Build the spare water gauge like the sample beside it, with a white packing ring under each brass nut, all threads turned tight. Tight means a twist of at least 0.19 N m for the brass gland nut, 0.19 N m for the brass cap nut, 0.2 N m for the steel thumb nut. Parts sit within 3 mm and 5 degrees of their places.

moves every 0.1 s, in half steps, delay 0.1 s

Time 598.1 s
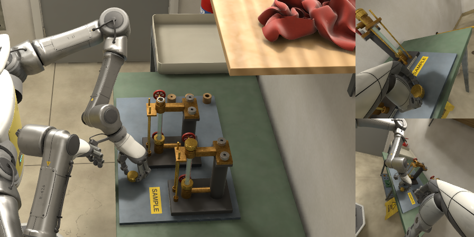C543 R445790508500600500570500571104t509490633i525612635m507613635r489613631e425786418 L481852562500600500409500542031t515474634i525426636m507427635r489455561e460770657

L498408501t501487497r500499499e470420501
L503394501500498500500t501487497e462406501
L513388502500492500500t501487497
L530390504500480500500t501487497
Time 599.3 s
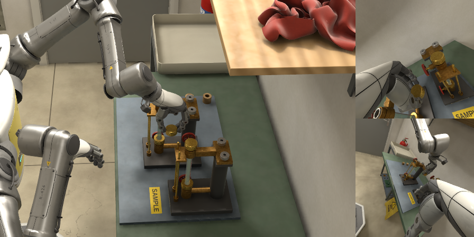C543 R445790508500600500570500571104t509490633i525612635m507613635r489613631e425786418 L512801568499600499406499466031t515474634i526427635m507427635r489454560e447734640

L498452557502432496500t501487497e485474465
L474454568502432499500t501487497e477470481
L456454576502430499500t501487497
L451460575502434499500t501487497
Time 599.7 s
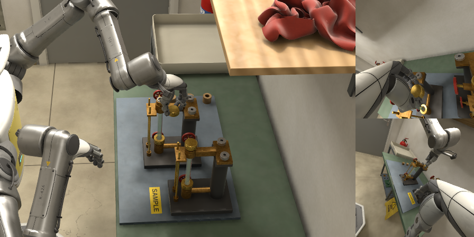C543 R445790508500600500570500571104t509490633i525612635m507613635r489613631e425785418 L510791580500600499435499424031t515474634i526427635m507427635r489454560e443727634

L452474569503440501500t501487497
L464494553503454501500t501487497
L482516529503476501500t501487497
L494522513503492501500t501487497
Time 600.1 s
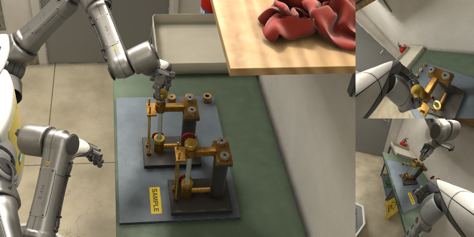C543 R444790508500600500570500571104t509490633i525612635m507613635r489613631e425786418 L502787592501600499468499405031t515474634i526427635m507427635r489454560e437722637

L497514506t501487497
Lt501487497
L497498502t501487497
Lt501487497
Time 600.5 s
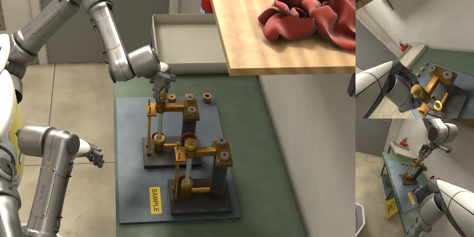C543 R445790508500600500570500571104t509490633i525612635m507613635r489613631e425786418 L501790593501600500469500405031t515474634i526427635m507427635r489454560e438723637

L498502504501500502500t501487497
L498508504500500504500t501487497
L498512504499500505500t501487497
L498510504
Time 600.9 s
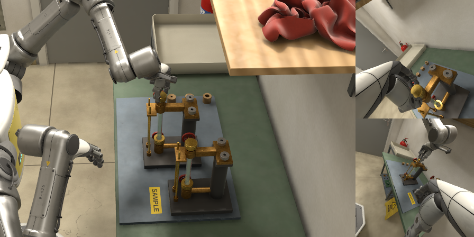C543 R445790508500600500570500571104t509490633i525612635m507613635r489613631e425786418 L501791593499600500469500405031t515474634i526427635m507427635r489454560e438723637

L498508504
L497504502
L497502502
hold
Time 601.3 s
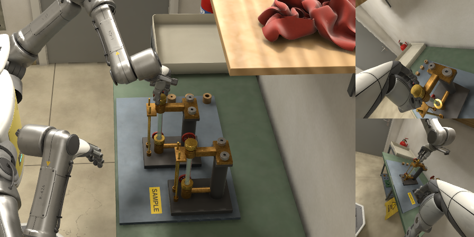C543 R445790508500600500570500571104t509490633i525612635m507613635r489613631e425786418 L501793593498600500469499405030t515474634i526427635m507427635r489454560e439724637

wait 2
L497500502500504500500
L497500502500528500500e494498517
L497498502500554500500
L497498502500578500500
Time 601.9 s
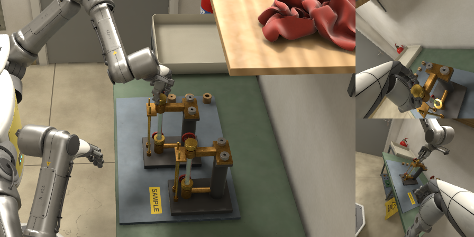C543 R445790508500600500570500571104t509490633i525612635m507613635r489613631e425786418 L501793593498600500456499410030t515473634i526426635m507427635r489454560e439724639

L497500502500594500500
L497500502500602500500e481528599
L497500502498604501500
L497498502498602501500
